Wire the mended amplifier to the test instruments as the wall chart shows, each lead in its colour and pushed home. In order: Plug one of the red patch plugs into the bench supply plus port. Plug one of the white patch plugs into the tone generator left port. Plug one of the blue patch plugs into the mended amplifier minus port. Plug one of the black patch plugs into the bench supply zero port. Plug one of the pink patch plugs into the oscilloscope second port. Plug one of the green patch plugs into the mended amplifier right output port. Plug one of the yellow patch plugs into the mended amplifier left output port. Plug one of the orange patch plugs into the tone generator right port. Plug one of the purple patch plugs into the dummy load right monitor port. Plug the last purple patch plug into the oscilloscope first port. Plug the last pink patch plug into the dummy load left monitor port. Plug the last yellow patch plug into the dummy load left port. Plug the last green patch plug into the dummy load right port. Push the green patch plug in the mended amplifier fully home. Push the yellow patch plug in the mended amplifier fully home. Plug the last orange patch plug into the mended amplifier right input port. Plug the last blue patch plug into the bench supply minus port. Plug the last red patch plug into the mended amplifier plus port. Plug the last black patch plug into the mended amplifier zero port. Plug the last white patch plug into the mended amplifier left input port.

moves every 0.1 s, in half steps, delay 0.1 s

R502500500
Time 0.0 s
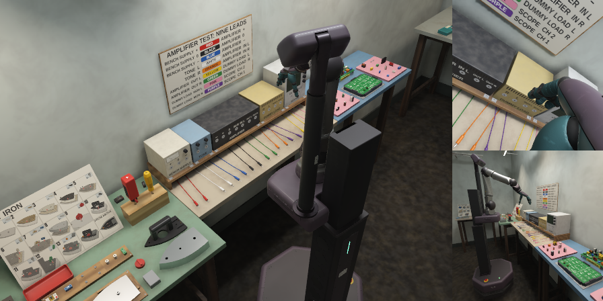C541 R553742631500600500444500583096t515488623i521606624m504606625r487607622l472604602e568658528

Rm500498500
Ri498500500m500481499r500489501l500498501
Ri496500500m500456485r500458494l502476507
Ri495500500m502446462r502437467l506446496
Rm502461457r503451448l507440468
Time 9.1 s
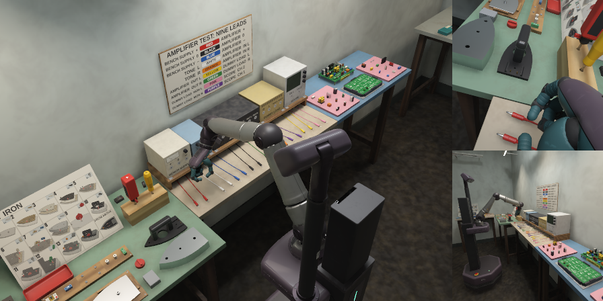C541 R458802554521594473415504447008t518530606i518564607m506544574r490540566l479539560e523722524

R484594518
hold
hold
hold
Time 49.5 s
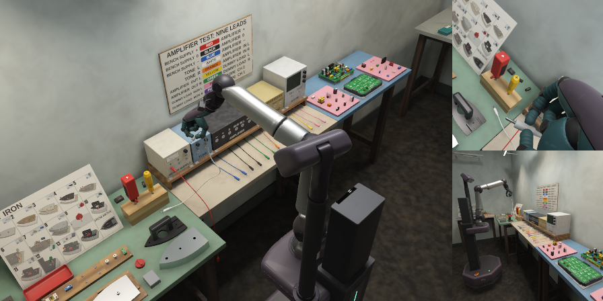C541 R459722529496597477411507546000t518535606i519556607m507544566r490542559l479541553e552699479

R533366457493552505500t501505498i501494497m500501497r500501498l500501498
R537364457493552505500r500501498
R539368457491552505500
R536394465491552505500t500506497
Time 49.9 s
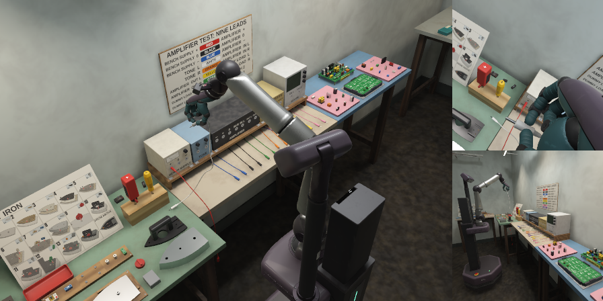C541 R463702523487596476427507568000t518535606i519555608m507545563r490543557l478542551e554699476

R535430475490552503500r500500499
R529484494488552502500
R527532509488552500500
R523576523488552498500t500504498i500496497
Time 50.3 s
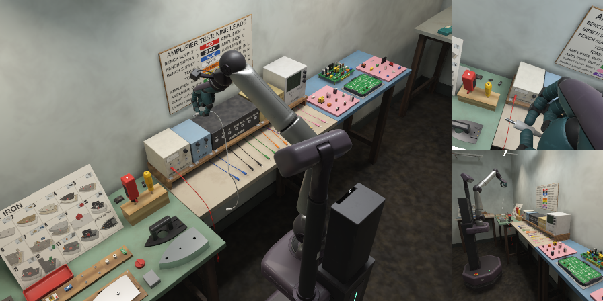C541 R468692519478595476449510586000t518535606i519556608m507545563r490543556l478542551e553699476

R520604532487552496500t500502499i500497498m500500501r500500501
R519622540489552495500m500499502r500499502l500499501
R520630544489550495500
R520632548494550497500t501503499i501496498
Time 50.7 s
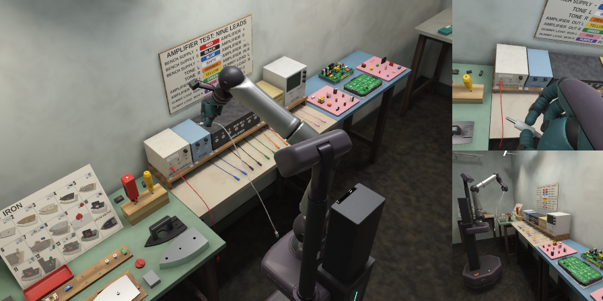C541 R470707524473593476475517595000t518535606i519556608m507544565r490542557l478541552e559699472

R521632552496552499500t501504498i501495497m500500499r500501499
R522632558500552498500t500505498m500501499l501500499
R520630560502554498500i501494497m500501498
R520630562504552499500t500506497i501494496r500500499l500501499
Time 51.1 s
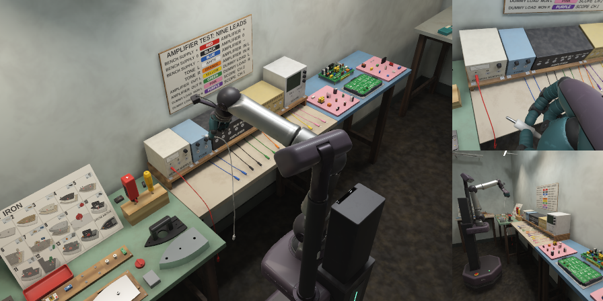C541 R473728533469593482503520598000t518535606i519555608m507545564r490543557l478541552e563699469

R516630562506552499500
R514630563508552499500t501506498
R508628563508552499500
R502628564510552499500
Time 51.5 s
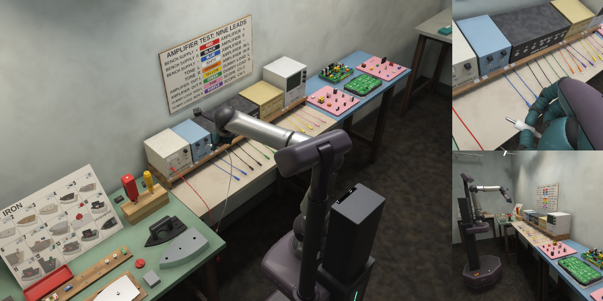C541 R475751544465594496534517593000t518535606i519555608m507545563r490543556l478542551e560699471

R498626565512552500500t500505498r499501499
R492622566512548500500t500504498i501495497
R486618564512544500500t500505498
R478612565512538502500i501494496
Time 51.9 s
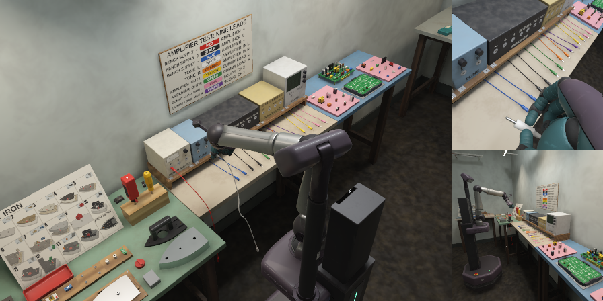C541 R474769554466594509555512583000t518535607i519555608m507545563r490543556l478542551e553699477

R474608564514532502500t500504498i501496497e409520560
R466600565512526502500t500502499i500497498m500500501r500499501l501499501e405526557
R464594567512522502500i501497498m500499502r500499502l501499502e403532557
R461584570508518503500t501503499i501496498
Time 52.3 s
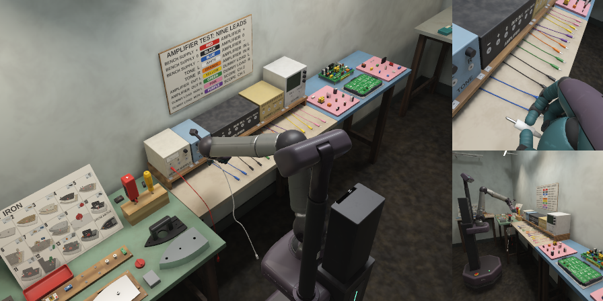C541 R469785565468592520568508573000t518535606i519556608m507545563r490543556l478541551e539701487

R465576575506516503500t501504498i501496497
R476562580502512504500i501495497m500501499r500500499l500500499
R491548582t500505498
R498530561500504502500t500503499i501496498r500501499
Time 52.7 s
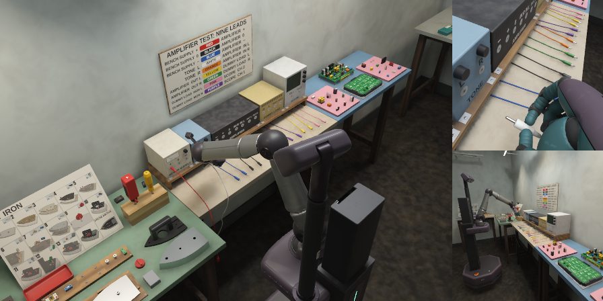C541 R463798578469591526574507567000t518535606i519555608m507545564r490542557l478541552e523709498

R503516536
Rt500502499i500497498m500499501
Rm500499502r500499501l501500501
Rr500499502l501500502
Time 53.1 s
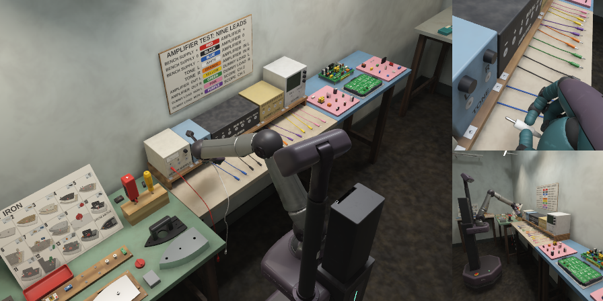C541 R463800583469591526575507566000t518535606i519555608m507544564r490543557l478541552e521710501

Rm500500502
hold
R499498504498500498500t500503499
R486498520491500493500i501496498m500500499
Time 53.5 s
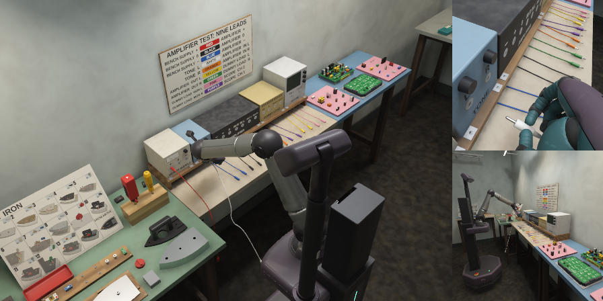C541 R463800583469591526575507566000t518535606i519555608m507544566r490542559l479541553e521710501

R474498536484500486500r500500499l500500499
R466498547477498481500
R466500545477498481500
R476500531482498486500m500500499
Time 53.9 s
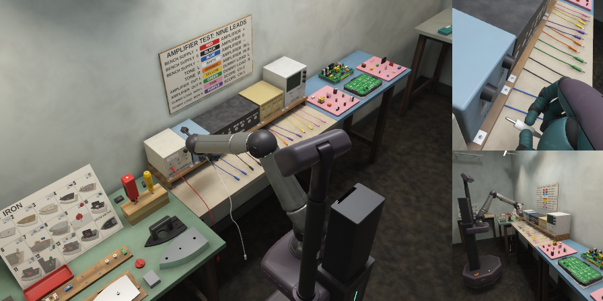C541 R459800588476595518575507566000t518535606i519555608m507544565r490542558l478541553e517714506

Rt500505498i501495497r500501499
Rm500501498r500501498l500501499
Rt500503499i500496498
Rr500500499
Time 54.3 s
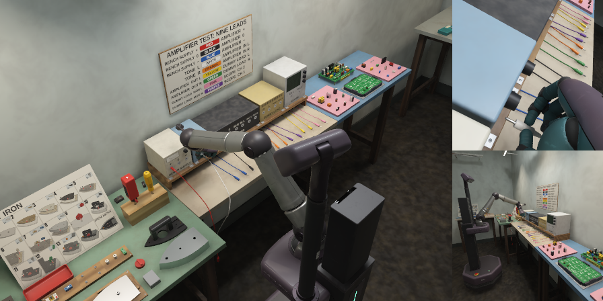C541 R457801590480597512575507566000t518535606i519555608m507545563r490543556l478542552e513719511

Rm500500501r500500501
Ri501496497
R500498502
R495498509
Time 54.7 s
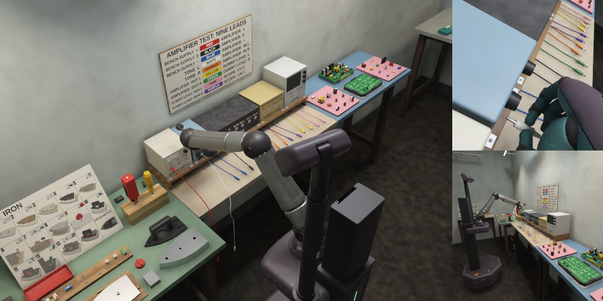C541 R457801590480597512575507566000t518535607i519555608m507545564r490543557l478542551e513719511

R491498511
R492498513
R493496511
R495494509
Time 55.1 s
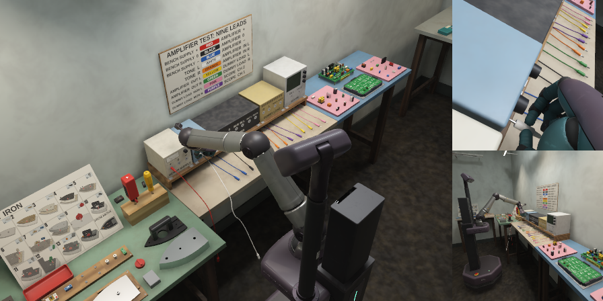C541 R455801592480597512575507566000t518535607i519555608m507545564r490543557l478542551e512721512

R497496506
hold
Rt501504498
R500498502t501505498i501495497m500500499r500500499
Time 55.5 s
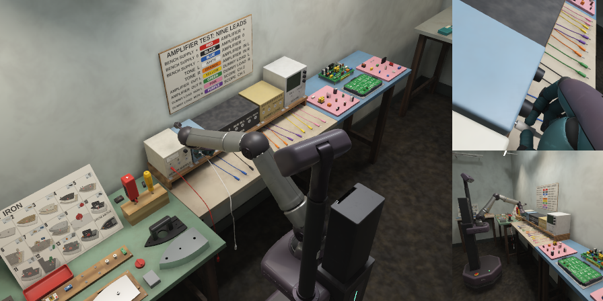C541 R455800593480597512575507566000t517535606i519555608m507545564r490543557l478542551e512722513

Ri501494496
Rt501507497i501493496
Rt502507497
Rt502510495i502490494
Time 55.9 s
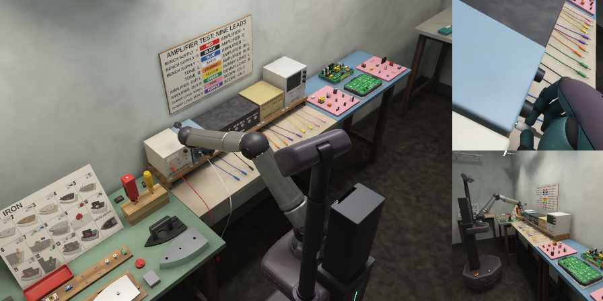C541 R455800593480597512575507566000t517535606i519555608m507545563r490543557l478542551e511722513

R496498502t503516491i503485489
R493498505t503520488i504482486
R489498507
R487496510t504520488i504481486
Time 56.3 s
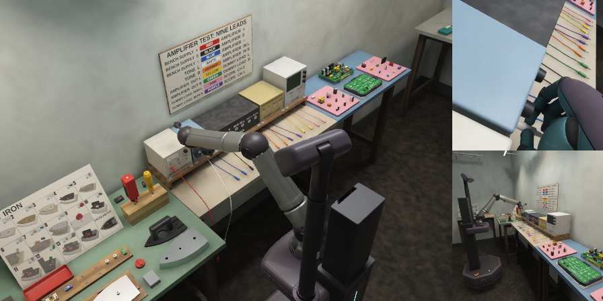C541 R454800594480597512575507566000t517536606i519555608m507545563r490543557l478542551e511722513

R485498510
R483496512m500500499
R485498512
R487496512
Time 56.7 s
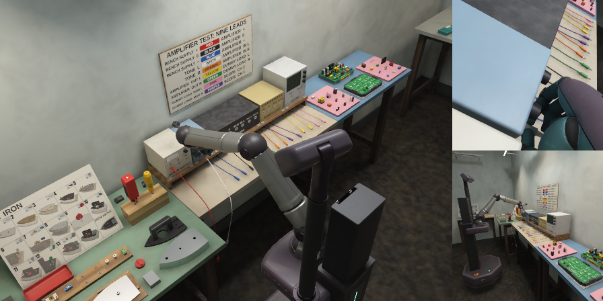C541 R453800594480597512575507565000t516537606i519556608m507545563r490543557l478542551e510724514

R491496507
R488496504
R487496506
R487498506
